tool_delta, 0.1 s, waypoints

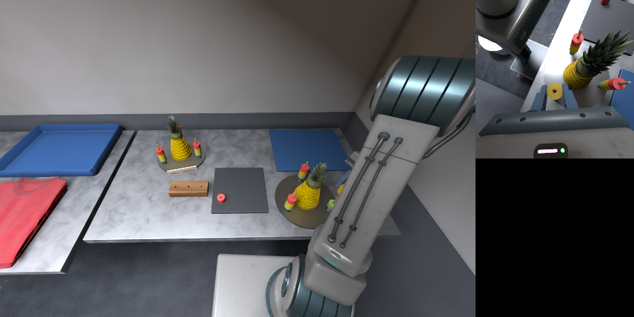R 365 553 356, -44 87 -24, -47 0 88, 29. Base. Camera 715, 0 75 67, 100 0 0

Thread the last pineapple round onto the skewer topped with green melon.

R497500505500500500492 B500500500
